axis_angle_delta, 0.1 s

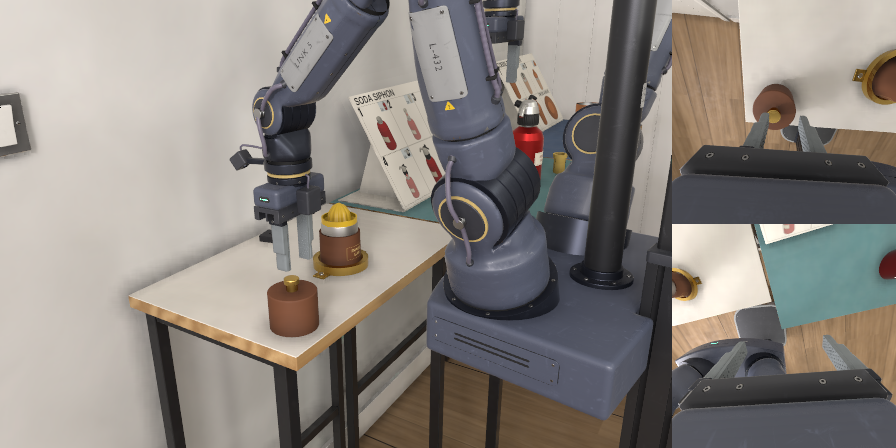R 298 -249 1135, 0 0 -100, 0 -100 0, 110. L 316 312 928, 0 0 -100, 14 -99 0, 42. Base. Camera -310 866 1277, 65 -68 -34, -73 -69 -4

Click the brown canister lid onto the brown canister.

right position: 0.0 0.0 0.0
left position: -0.6 1.4 -0.8; rotation: 0.99 0.15 0.02 0.3
